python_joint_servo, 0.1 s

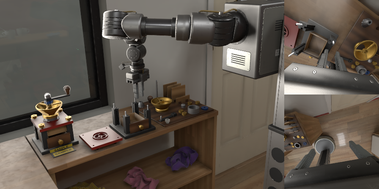R joints 130 40 -114 119 -78 28 166, 454 -282 368, 0 0 -100, 0 -100 0, 110. L joints 99 54 -116 111 -71 -2 -19, 460 384 147, 0 0 -100, 27 -96 1, 23. Torso joints 799. Base. Camera -782 1090 674, 81 -47 -35, -52 -85 -5
right.servo_j([2.273, 0.693, -1.996, 2.075, -1.360, 0.484, 2.889])
right.gripper.move(0.110)
left.servo_j([1.733, 0.948, -2.024, 1.943, -1.231, -0.028, -0.329])
left.gripper.move(0.023)
torso.move(0.799)
base.move(0.000, 0.000, 0.000)

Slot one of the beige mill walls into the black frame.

right.servo_j([2.272, 0.694, -1.996, 2.077, -1.359, 0.482, 2.891])
left.servo_j([1.728, 0.824, -1.976, 1.899, -1.257, 0.006, -0.059])
left.gripper.move(0.022)
base.move(0.000, 0.000, 0.001)
